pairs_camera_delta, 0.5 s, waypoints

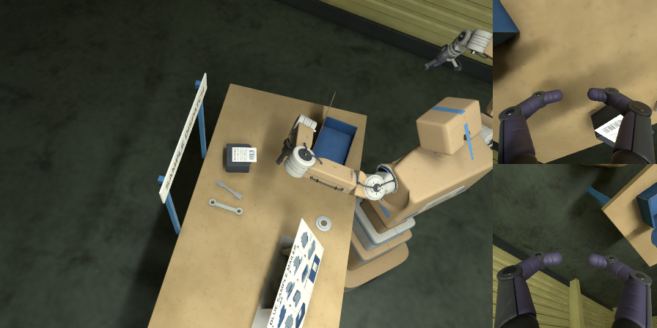R 833 -440 1810, -24 25 94, -88 34 -32, 34, tips 0 -26 131, 0 25 131. L 177 -27 1849, -15 42 89, -68 61 -40, 33, tips 0 25 130, 0 -24 130. Base. Camera 2525, 6 -45 -89

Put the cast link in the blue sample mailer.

R: position x=-1 y=+0 z=+0 grip=-1 thumb thumb_x=+0 thumb_y=+1 thumb_z=+0 index index_x=+0 index_y=+0 index_z=+0 | L: position x=-152 y=+103 z=-48 rotation rx=+3.9 ry=-8.4 rz=-11.5 grip=+1 thumb thumb_x=+0 thumb_y=+0 thumb_z=+0 index index_x=+0 index_y=+0 index_z=+0 | base forward=+0 left=+0 turn_left=+0.1
